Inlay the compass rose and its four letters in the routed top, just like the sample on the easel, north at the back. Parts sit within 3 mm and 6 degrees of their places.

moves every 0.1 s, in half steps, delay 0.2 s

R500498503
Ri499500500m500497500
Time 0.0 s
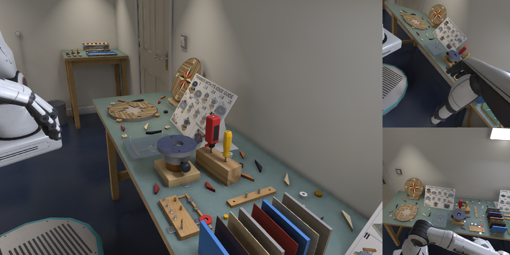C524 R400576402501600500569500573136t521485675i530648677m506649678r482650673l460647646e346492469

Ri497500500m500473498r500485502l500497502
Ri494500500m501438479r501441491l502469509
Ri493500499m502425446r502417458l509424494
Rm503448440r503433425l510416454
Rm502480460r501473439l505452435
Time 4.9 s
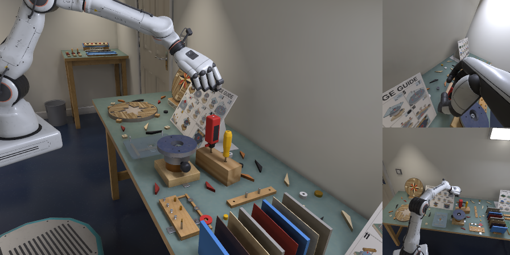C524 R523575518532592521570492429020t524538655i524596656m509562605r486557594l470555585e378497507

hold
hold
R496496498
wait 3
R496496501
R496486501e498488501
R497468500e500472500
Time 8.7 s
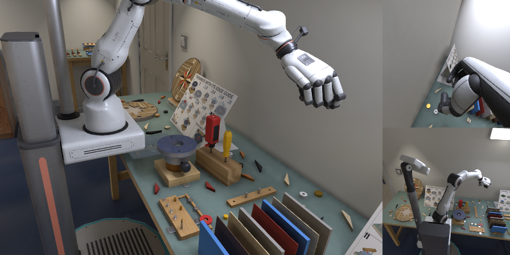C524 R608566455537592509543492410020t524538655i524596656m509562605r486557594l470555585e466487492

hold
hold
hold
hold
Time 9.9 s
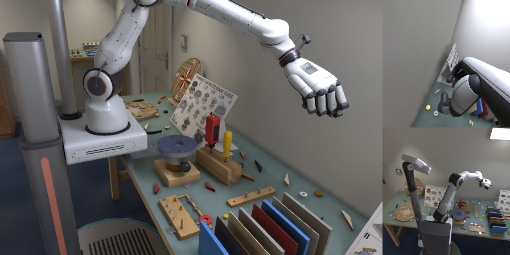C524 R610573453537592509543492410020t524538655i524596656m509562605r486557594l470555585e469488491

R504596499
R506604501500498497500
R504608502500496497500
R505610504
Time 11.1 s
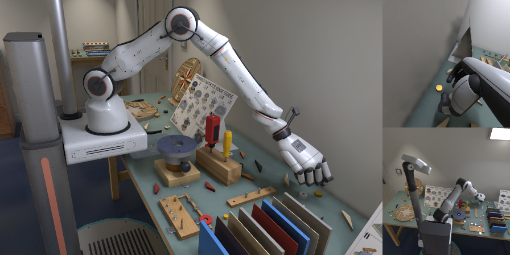C524 R617637458537592513547493412020t524538655i524596656m509562605r486557594l470555585e496512487

R509498509
R502494503497502500500
R501496502498502501500
hold
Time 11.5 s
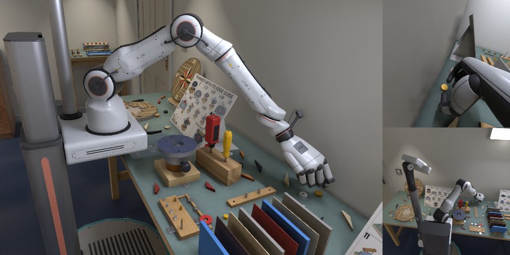C524 R621639460538592510543492410020t524538655i524596656m509562605r486557594l470555585e500517489

hold
hold
R499498498
R499500496
R501504492
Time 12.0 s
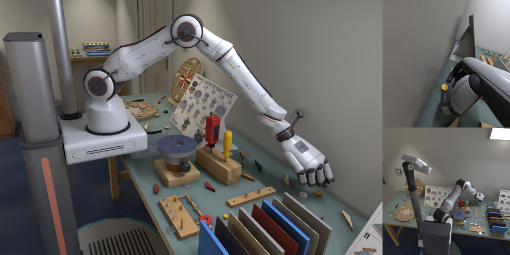C524 R621639460537592509542492410020t524538655i524596656m509562605r486557594l470555585e500517490

R501506492
R501504492
R504502492
R504502492499500498500
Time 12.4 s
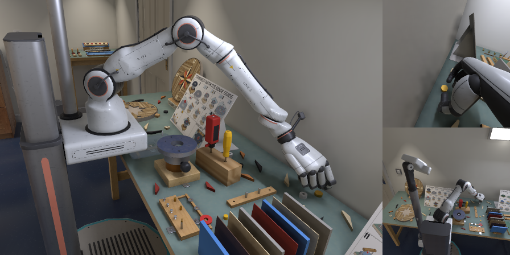C524 R622640459537592509542492410020t524538655i524596656m509562605r486557594l470555585e501518489

R503504493
R501504494
R503506493
R503506493
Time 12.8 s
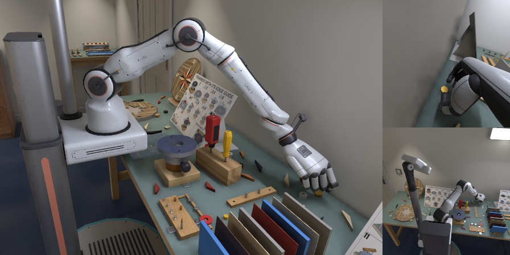C524 R623641457538592509542491410020t524538655i524596656m509562605r486557594l470555585e502520488

R503506493
R501504494
R501506494
R501506494
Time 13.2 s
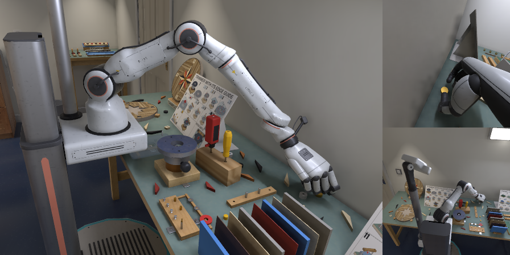C524 R624643455538592509542491410020t524538655i524596656m509562605r486557594l470555585e503522487

R499508498
R497506500
R498506501
R498506501
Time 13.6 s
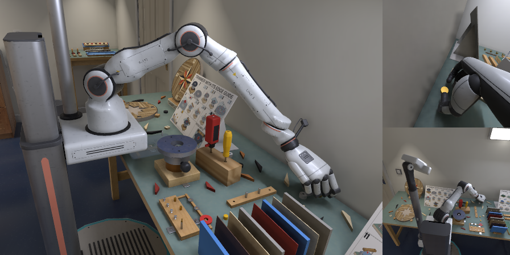C524 R624645454538592509542492410020t524538655i524596656m509562605r486557594l470555585e504524487

R498506501
R497506500
R497508500
R497508500
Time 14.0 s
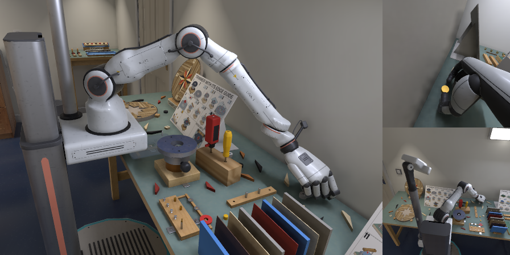C524 R625647454538592509542491410020t524538655i524596656m509562605r486557594l470555585e505525487

R498506501
R498506501
R498506501
R497498500
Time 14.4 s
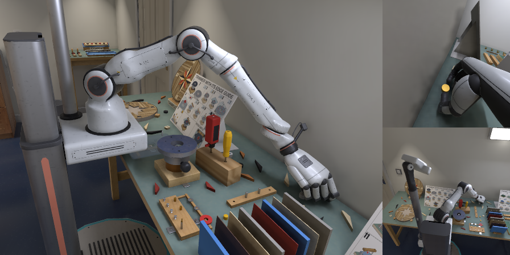C524 R625649454538592509542491410020t524538655i524596656m509562605r486557594l470555585e505526487

R497496500
hold
Rt501500500
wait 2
Rt500502500i500498500
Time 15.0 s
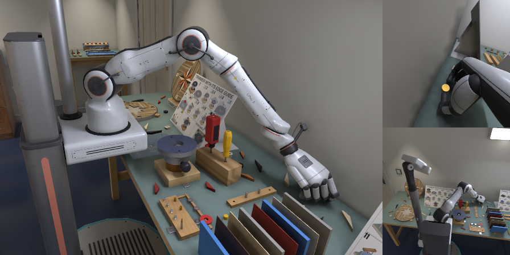C524 R625649454538592509542491410020t524538655i524596656m509562605r486557594l470555585e505527487

Rt500504500i501496500
Rt500504500i501496500
Rt500503500i500496500
Rt500502500i500496500
Rt500502500i500496500
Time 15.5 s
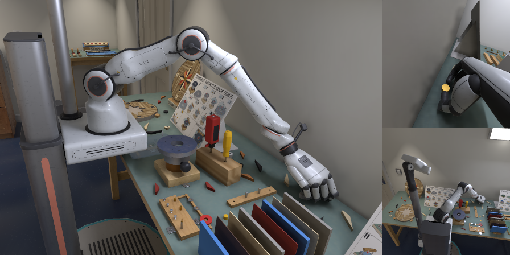C524 R625649454538592509542491410014t525542655i525592656m509562605r486557594l470555585e505527487

Rt500502500i501495500
Rt500503500i501495500
Rt500499500i500499500
Rt500501499i500499499m500500499r500500498l500500498
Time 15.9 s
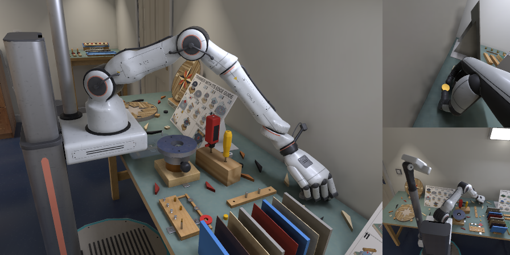C524 R625649454538592509542491410010t525544655i525588657m509562605r486557594l470555585e505526487

Rt500504498i500496498m500500495r500500496l501500496
Rr500500496l501501496
Rt501506498i501495498m500500495r500500496l501501496
Rm500500496r500500496l501501496
Rm500500496r500500496
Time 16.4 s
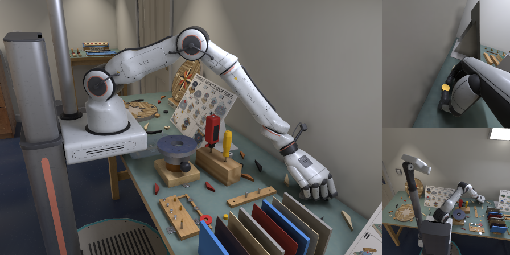C524 R625649454538592509542491410009t524544654i525587656m509562601r486557591l470556581e505526487

Rm500500496r500501496l500501497
Rm500500496r500501496l500501497
Rm500500496r500501496l500501497
R497494502m500501496r499501496l500501497
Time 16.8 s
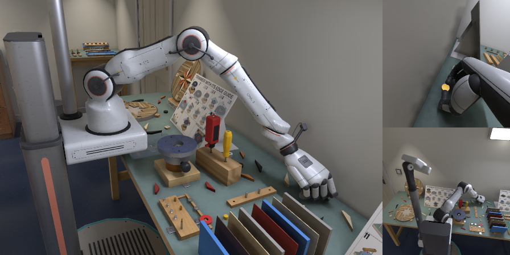C524 R625649454538592509542491410009t525544655i525587656m509562596r486557586l470557577e505526487

R496490501
R492486503500498500500i500495498m500502498r499502498l500501498
R487480506
R473474517500496500500
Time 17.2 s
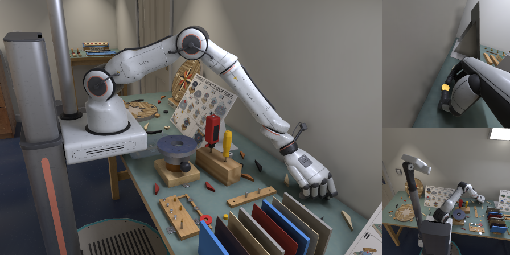C524 R624649454538592509542491410009t525545654i525587656m509563591r486558581l469559573e505526487

R456466528500494500500m500500499r500502499
R439448542498492501500
R427432553497492502500
R422426562496494505500t500504499i501496499
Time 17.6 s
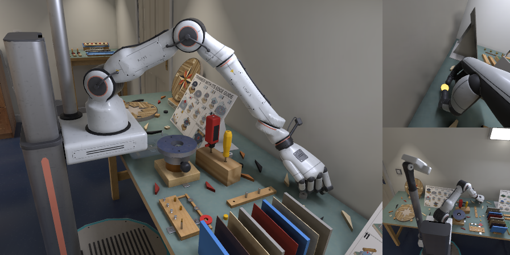C524 R619644458538592510545491411009t525545654i525586656m509564589r486560580l469559572e501519488

R417428566497494510500t499502500i500498500
R418434567497496510500t499499502i500501502m500498517r500496514l501496513
R447460542t499502502i500498502
R480488517t499503501r500498511
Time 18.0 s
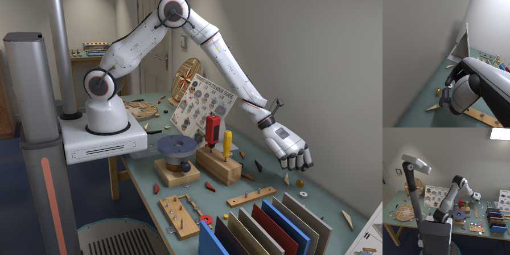C524 R603629470535593509549489413001t525550653i526581655m509564589r486561579l469559572e487501494

Rt500505500i500495500
R499500498502498503500t500505500i500495500
Rt500504500i500495500
Rt500503500
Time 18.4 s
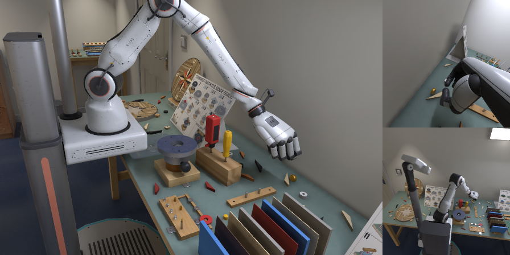C524 R596624475533594508550490414000t524553654i526579657m509562605r486557594l470555585e481496497

Rt500504500i500497500
Rt500501499i500497498m500500499r500500499l501500499
Rt501502499i501496498m500500496r500501496l501501497
Rm500500495r500500496l501500496
